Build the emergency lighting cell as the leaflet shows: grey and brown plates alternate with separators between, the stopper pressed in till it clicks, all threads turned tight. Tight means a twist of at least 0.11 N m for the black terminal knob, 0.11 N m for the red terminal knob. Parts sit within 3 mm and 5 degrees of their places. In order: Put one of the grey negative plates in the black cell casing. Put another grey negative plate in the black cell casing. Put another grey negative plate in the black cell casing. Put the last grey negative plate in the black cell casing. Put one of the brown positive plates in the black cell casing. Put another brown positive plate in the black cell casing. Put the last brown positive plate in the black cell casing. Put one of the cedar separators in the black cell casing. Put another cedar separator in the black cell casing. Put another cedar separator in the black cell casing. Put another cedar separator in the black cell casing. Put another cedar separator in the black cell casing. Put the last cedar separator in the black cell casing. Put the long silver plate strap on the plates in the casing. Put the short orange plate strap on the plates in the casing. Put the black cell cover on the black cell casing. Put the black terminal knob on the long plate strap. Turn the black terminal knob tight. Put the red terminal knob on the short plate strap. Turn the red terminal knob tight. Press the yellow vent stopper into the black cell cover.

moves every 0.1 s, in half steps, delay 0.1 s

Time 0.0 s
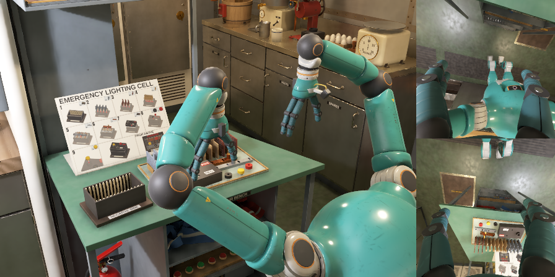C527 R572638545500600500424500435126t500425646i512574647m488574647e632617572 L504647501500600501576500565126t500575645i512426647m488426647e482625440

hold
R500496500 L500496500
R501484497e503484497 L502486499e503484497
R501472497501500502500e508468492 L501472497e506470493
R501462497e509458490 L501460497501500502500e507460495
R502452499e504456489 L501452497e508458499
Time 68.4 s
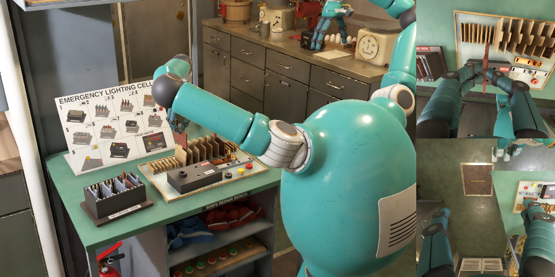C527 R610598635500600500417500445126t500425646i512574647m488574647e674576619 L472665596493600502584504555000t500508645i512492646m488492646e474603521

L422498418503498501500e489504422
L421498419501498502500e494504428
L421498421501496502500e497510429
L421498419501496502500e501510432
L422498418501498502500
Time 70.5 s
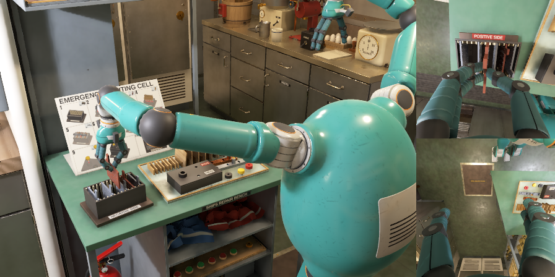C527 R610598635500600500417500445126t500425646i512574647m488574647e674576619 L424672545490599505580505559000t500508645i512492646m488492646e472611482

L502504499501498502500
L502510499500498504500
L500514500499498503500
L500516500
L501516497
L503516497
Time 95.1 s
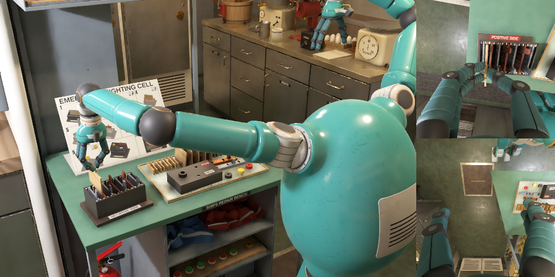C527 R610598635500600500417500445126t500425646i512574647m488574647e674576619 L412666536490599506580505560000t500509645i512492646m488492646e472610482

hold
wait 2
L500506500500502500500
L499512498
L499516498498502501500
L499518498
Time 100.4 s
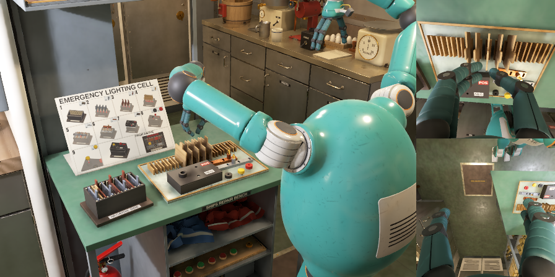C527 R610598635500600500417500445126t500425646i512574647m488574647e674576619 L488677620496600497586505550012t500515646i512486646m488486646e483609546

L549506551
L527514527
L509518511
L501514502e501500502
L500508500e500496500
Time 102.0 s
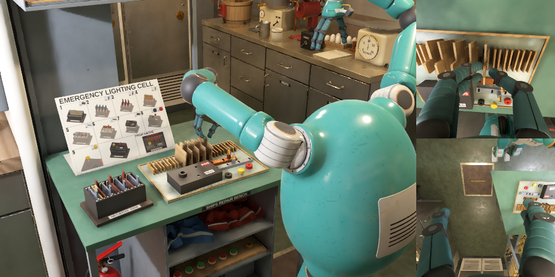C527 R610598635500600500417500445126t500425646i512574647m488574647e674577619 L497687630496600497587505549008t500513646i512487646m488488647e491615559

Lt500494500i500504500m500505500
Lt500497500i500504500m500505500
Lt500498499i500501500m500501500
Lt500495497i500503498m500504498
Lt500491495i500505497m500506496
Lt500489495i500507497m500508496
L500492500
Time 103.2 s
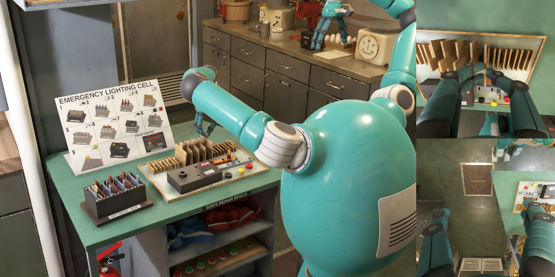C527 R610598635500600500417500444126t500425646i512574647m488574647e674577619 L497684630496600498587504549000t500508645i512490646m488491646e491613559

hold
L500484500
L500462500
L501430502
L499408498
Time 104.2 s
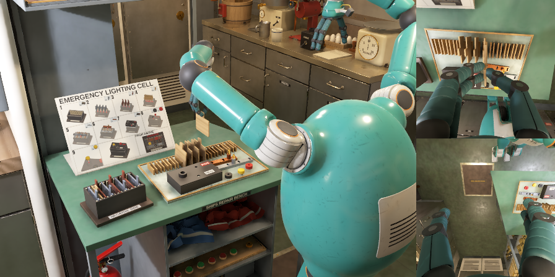C527 R610598635500600500417500445126t500425646i512574647m488574647e674577619 L492660624495600498586505550000t500508645i512490646m488491646e490602551

L425498415503496501500
L425504415
L426500417501498502500
L424498418503496501500
L423500416503496501500
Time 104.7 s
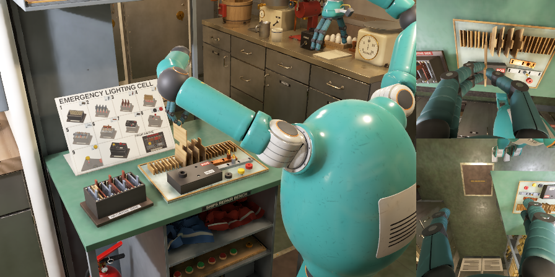C527 R610598635500600500417500445126t500425646i512574647m488574647e674576619 L472659602494600501585505552000t500508645i512490646m488491646e477601527

L425500415e483502418
L425500415501498502500
L426498417501496502500
L425500415501496502500
L423500416501496502500
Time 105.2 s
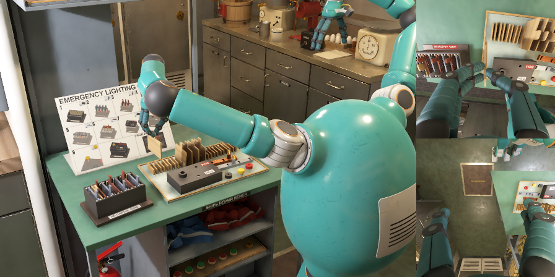C527 R610598635500600500417500445126t500425646i512574647m488574647e674576619 L452659579493600503583504555000t500508645i512490646m488491646e472602505

L423498416503496503500
L424498418
L424500418501498502500
L426500417501498502500
L429500420502496504500e505504461
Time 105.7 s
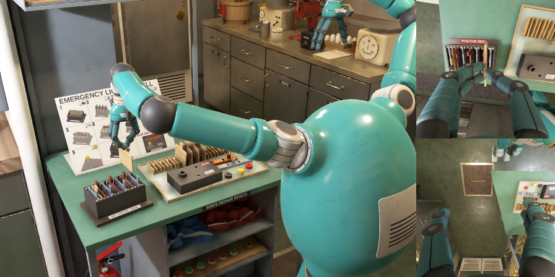C527 R610598635500600500417500445126t500425646i512574647m488574647e674576619 L431659556492600505582504558000t500508645i512490646m488491646e472606488

L444504437e506502473
L462512458501498502500e502504486
L479526477
L491534489
L496528495
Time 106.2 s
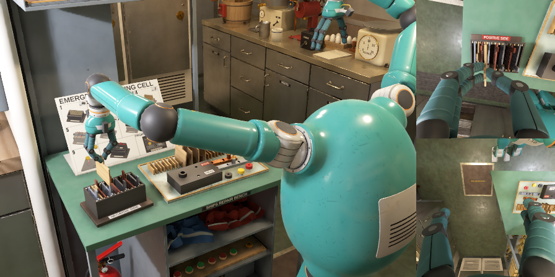C527 R610598635500600500417500445126t500425646i512574647m488574647e674576618 L418662541490599506580505560000t500508645i512490646m488491646e473608482

L499516498
hold
L501502502
hold
hold
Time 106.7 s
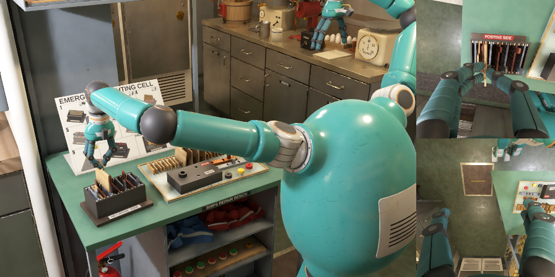C527 R610598635500600500417500445126t500425646i512574647m488574647e674576618 L417666540490599505580505560000t500508645i512490646m488491646e473609482

L500500500
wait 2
L499506498500506500500
L499512498501510502500i500508497
L499516498
L500516500500502500500
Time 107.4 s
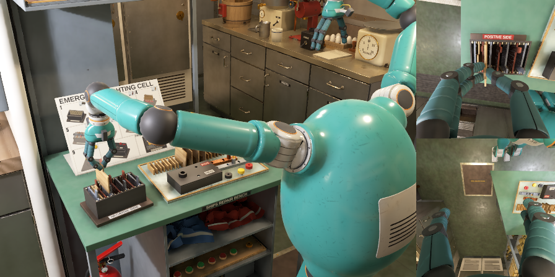C527 R610598635500600500417500444126t500425646i512574647m488574647e674576618 L417668540490599506582505556000t500508645i512490646m488491646e473609481

L503518497
L503518497
L498520501497500497500
L494526507492500492500
L494536511490500491500
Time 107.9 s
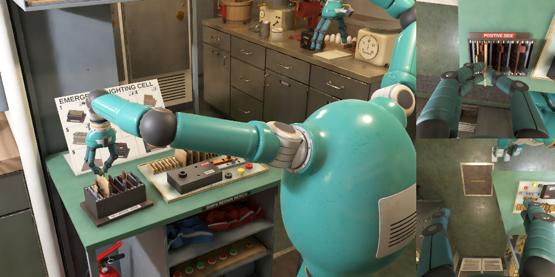C527 R610598634500600500417500445126t500425646i512574647m488574647e674576618 L417673540491599505583505556000t500508645i512491646m488491646e472610482

L494544511488500492500
L494546507
L498544501
L501530497
L500516500
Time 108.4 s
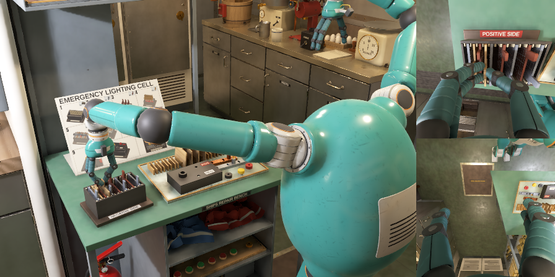C527 R610598635500600500417500445126t500425646i512574647m488574647e674576619 L416684542496600498583505555000t500508645i512491646m488491646e469614490

hold
hold
L500500500
hold
Lt500494498i500506498m500506498
Lt500498499i500502499m500502499
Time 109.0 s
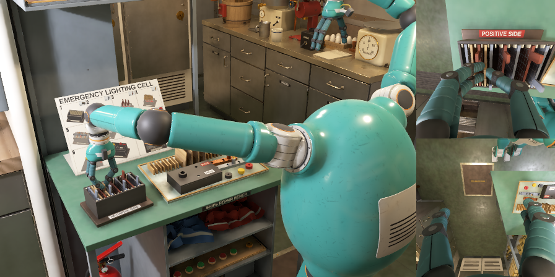C527 R610598635500600500417500445126t500425646i512574647m488574647e674576618 L416686542496600498583505555000t500508645i512491646m488491646e469614490

Lt500501500i500499500m500499500
Lt500502500i500498500m500498500
Lt500503500i500497500m500496500
Lt500504500i500496500m500495500
Li500497500m500495500
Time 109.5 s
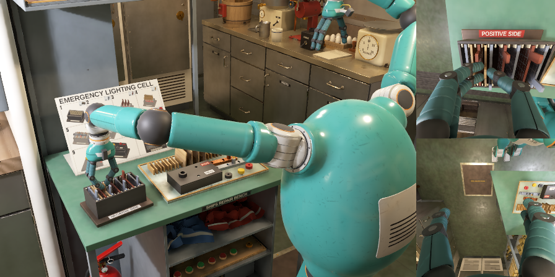C527 R610598635500600500417500445126t500425646i512574647m488574647e674576618 L416686542496600498583505555005t500511646i512488646m488490646e469614490

Li500499500m500494501
hold
Lm500494501
L497498499
L497484499m500493502
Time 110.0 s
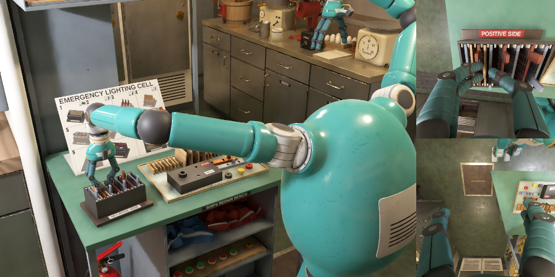C527 R610598635500600500417500445126t500425646i512574647m488574647e674576618 L416686542496600498583505555009t500514646i512486646m488488645e469614490

L501470502
L514460516t500501499m500499501e504480505
L530460533m500503500
L551474556499502498500
L565492574t500501500
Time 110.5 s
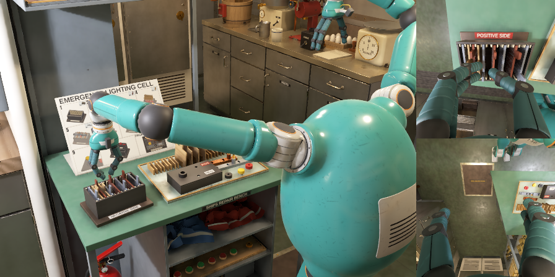C527 R610598635500600500417500444126t500425646i512574647m488574647e674576619 L420677546496600498583505555012t500514645i512486646m488484647e470611491

L571500582500502500500
L574500583500502500500
L577500584
L577500584500502500500e503486556
L574500583
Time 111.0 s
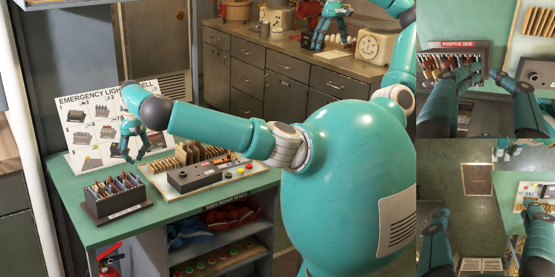C527 R610598635500600500417500445126t500425646i512574647m488574647e674576619 L440677569496600498584505554012t500515645i512486646m488486647e470609500

L572500584499502498500
L572500584
L574502583502502499500
L576502582
L574500583500502500500e524494579
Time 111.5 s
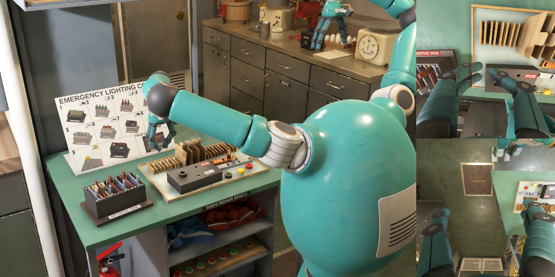C527 R610598635500600500417500444126t500425646i512574647m488574647e674577619 L460677592496600498585505552012t500515645i512486646m488486647e472607518

L574500583500502500500e530494583
L574500583500502500500e534500581
L574500583e538506582
L571502582502502499500e542508580
L565500574
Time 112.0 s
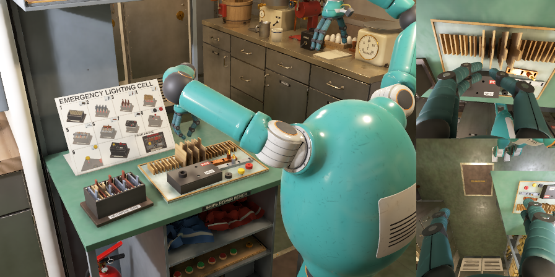C527 R610598635500600500417500445126t500425646i512574647m488574647e674576619 L480677614496600497586505551012t500515645i512486646m488486647e480607541

L555502561500502500500
L535510539
L517518519
L502516505
L498510501
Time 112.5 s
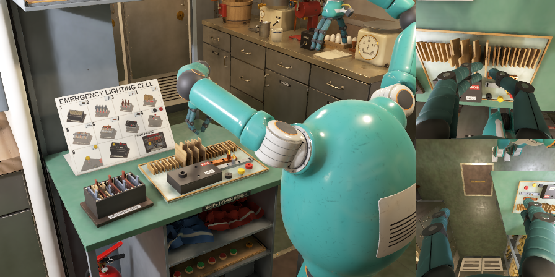C527 R610598635500600500417500444126t500425646i512574647m488574647e674576619 L491679626496600497587505550012t500515645i512486646m488486647e489610554

L500506500
hold
hold
hold
hold
L501514502
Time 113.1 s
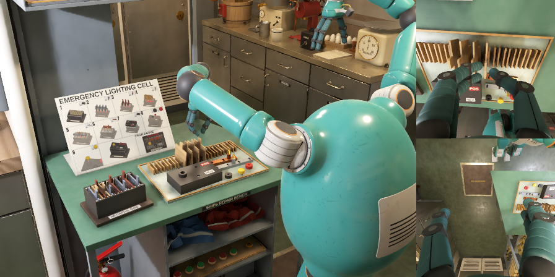C527 R610598635500600500417500445126t500425646i512574647m488574647e674576619 L491680626496600498587505550012t500515645i512486646m488486647e489611554

L503530503
L503536501
L502532499t500497500i500504500m500505499
L500520500t500496500m500506499
L500508500t500496500i500504500m500505500
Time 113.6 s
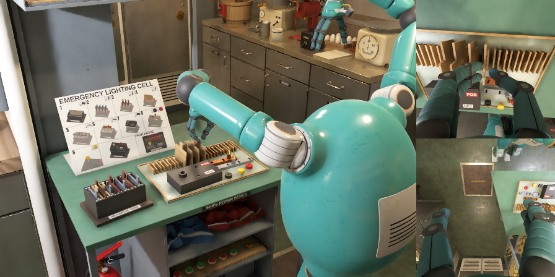C527 R610598635500600500417500445126t500425646i512574647m488574647e674576619 L491688627496600497587505550009t500514645i512488646m488488647e488614555

Lt500496500i500505500m500504500
Lt500496500m500504500
Lt500501500i500505500m500505500
Lt500498499i500501499m500502499
Lt500494497i500503498m500504498
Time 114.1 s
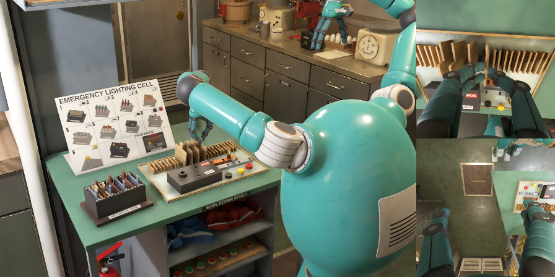C527 R610598635500600500417500445126t500425646i512574647m488574647e674576619 L491688627496600498587505550002t500511646i512493647m488492647e488615556

L500500500t500489495i500505497m500505497
L500494500i500506497
L500486500t500491496m500506497
L500478500
L500478500
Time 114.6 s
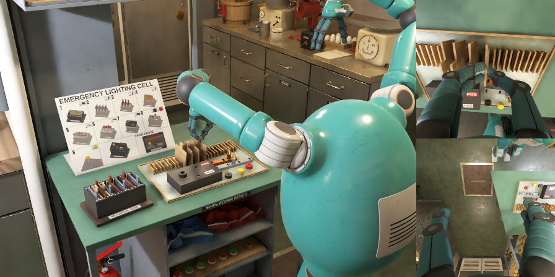C527 R610598635500600500417500445126t500425646i512574647m488574647e674576619 L491686627496600497587505550000t500509645i512492646m488493646e488614555

L500484500
hold
hold
hold
L500484500
L500462500
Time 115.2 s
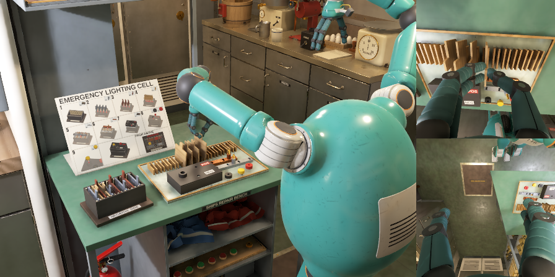C527 R610598635500600500417500445126t500425646i512574647m488574647e674576619 L491683627496600498587505550000t500509645i512492646m488493646e488613555

L499430503
L498408501
L491410489
L480428474e496460471
L458456451503498501500
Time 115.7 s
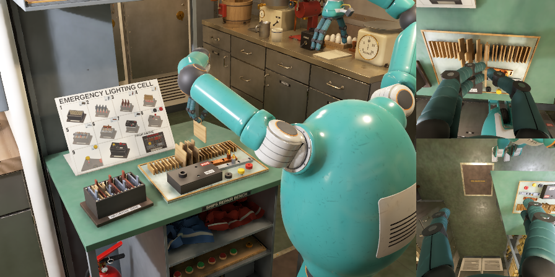C527 R610598635500600500417500445126t500425646i512574647m488574647e674576619 L490665626496600498587504550000t500509645i512492646m488493646e490605553

L441480430503496501500
L429496418503496501500
L427500414503498501500
L428500412501496502500
L428500412501496502500e470498413
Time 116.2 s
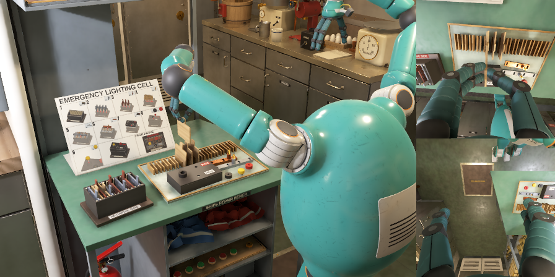C527 R610598635500600500417500444126t500425646i512574647m488574647e674577619 L475659607495600501585504552000t500509645i512492646m488493646e479600533

L429500413501496502500e477498414
L427498414503496501500e482504414
L427498414503498501500e485508417
L426498412502498504500
L428506412501496502500
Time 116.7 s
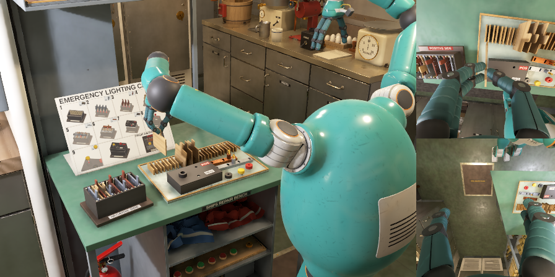C527 R610598634500600500417500444126t500425646i512574647m488574647e674576618 L455658583494600503584504555000t500509645i512492646m488493646e473600509

L428498416503496501500
L427498414501496502500
L429500413502496504500
L429500413
L431500417501498502500
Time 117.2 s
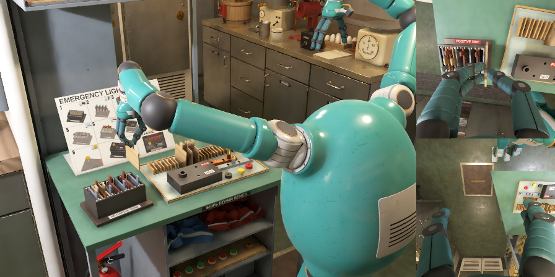C527 R610598635500600500417500444126t500425646i512574647m488574647e674577619 L436659560492600504582504558000t500509645i512492646m488493646e472605490

L445504435503498501500
L463512455501498502500
L478524475501498502500
L488534488e502502495
L496528495
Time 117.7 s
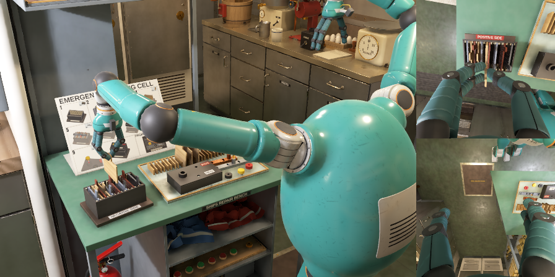C527 R610598635500600500417500445126t500425646i512574647m488574647e674577619 L423662544490599506580504559000t500509645i512492646m488493646e473608482

L500514500
L502510499
hold
L501500502
hold
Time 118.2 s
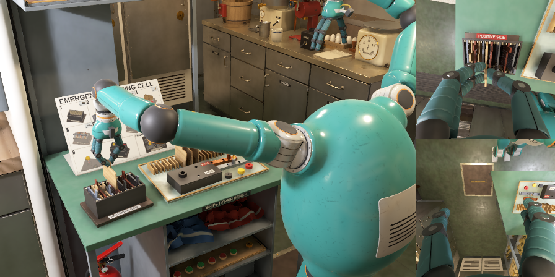C527 R610598635500600500417500445126t500425646i512574647m488574647e674576618 L422666543490599506580504559000t500509645i512492646m488493646e473608481

L500500500
hold
hold
L499506498500502500500
L497512499500504500500
L497516499502504499500
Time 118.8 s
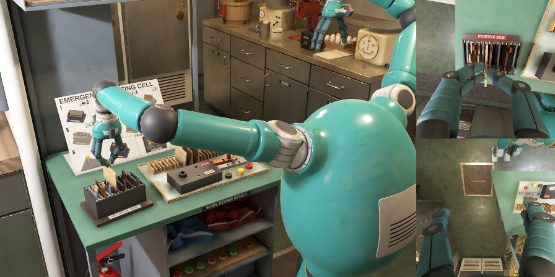C527 R610598635500600500417500445126t500425646i512574647m488574647e674576618 L422667543490599506581505559000t500509645i512492646m488493646e473608481

L499518498
L501518497
L503516497
L500520500495500498500
L496526506491500495500
